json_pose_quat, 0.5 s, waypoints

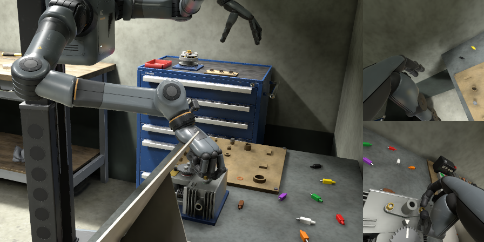R 521 -541 83, 5 0 -100, 78 -62 4, 0, tips 16 35 107, 25 57 109, 6 44 65, -13 41 58. L 606 -12 362, 0 0 -100, -100 0 0, 96, tips 17 13 122, 29 -106 123, 6 -107 125, -18 -107 121. Base. Camera 523 -1417 522, -7 95 -32, 99 9 4
{"right": {"position": [0.521, -0.541, 0.083], "rotation": [0.013, 0.901, 0.434, 0.022], "gripper": 0.000, "thumb": [0.016, 0.035, 0.107], "index": [0.025, 0.057, 0.109], "middle": [0.006, 0.044, 0.065], "ring": [-0.013, 0.041, 0.058]}, "left": {"position": [0.606, -0.012, 0.362], "rotation": [0.000, 0.707, -0.707, 0.000], "gripper": 0.096, "thumb": [0.017, 0.013, 0.122], "index": [0.029, -0.106, 0.123], "middle": [0.006, -0.107, 0.125], "ring": [-0.018, -0.107, 0.121]}, "base": [0.000, 0.000, 0.000]}

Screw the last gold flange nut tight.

{"right": {"position": [0.519, -0.541, 0.083], "rotation": [0.026, 0.999, 0.025, 0.015], "thumb": [0.017, 0.037, 0.106], "index": [0.025, 0.055, 0.108], "ring": [-0.013, 0.041, 0.057]}, "left": {"position": [0.606, -0.013, 0.363], "rotation": [0.000, 0.707, -0.707, -0.001]}}
